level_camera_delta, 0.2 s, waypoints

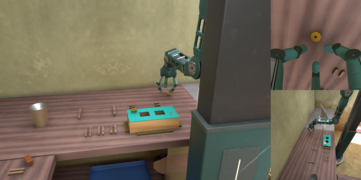R 166 477 1134, -8 99 14, -9 13 -99, 43, tips 0 -30 153, 26 15 152, -26 15 153. Base. Camera 534, -1 39 92, 100 3 0

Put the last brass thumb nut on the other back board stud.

R522510519486498491501t500500500i500500500m500501500 B500500500
